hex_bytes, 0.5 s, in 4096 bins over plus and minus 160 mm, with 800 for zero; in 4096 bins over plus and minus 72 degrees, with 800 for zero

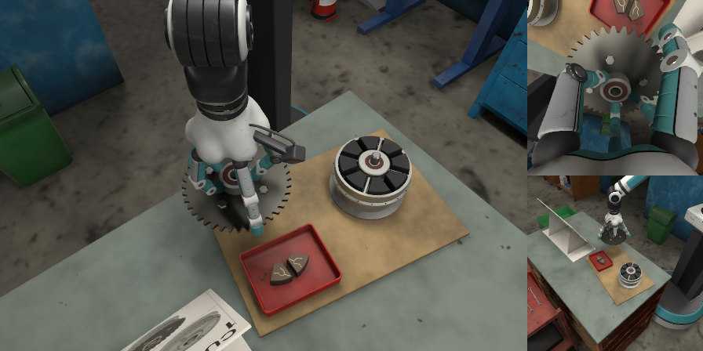R -63 493 331, -1 100 0, -100 -1 -4, 41, tips 0 -28 145, 89 -29 145, 16 23 146, -16 23 145, -94 -31 144. Base. Camera 674, -4 83 55, 100 4 0

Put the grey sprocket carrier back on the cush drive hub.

6652647B08058067F2D5D800800800800800800800800800800800800800800800800800800
